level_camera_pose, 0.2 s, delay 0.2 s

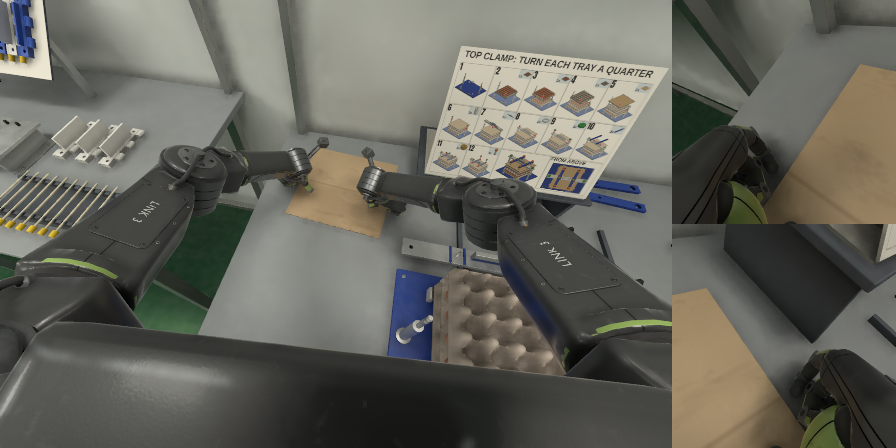R 153 694 477, -17 97 18, 97 13 21, 30, tips 16 16 107, 16 77 107, 6 44 75, -10 40 66, -21 39 60. L -109 694 561, 25 97 4, 67 -14 -73, 29, tips 15 -17 107, 16 -78 107, 6 -44 74, -10 -40 66, -22 -39 60. Base. Camera 1413, 0 86 51, 100 0 0
R538673369483597518597513521030t500500500i500500500m500500500r500500500l500500500 L473673390525597504567486427029t500500500i500500500m500500500r500500500l500500500 B500500500

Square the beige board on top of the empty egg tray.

R535674370482597517597514522030i500501501r500500501 L476674389525597504567485427029i500500501
